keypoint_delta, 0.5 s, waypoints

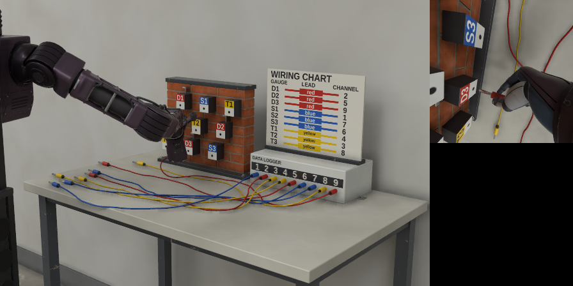R -125 495 2062, -20 36 91, 32 90 -28, 3, tips 13 28 104, 13 50 105, 6 38 53, -8 36 47, -18 35 43. Base. Camera 561, 0 22 98, 100 0 0

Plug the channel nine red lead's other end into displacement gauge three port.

R504497512508510500504501501t501508498i501492497r500500500l500500501 B500500500
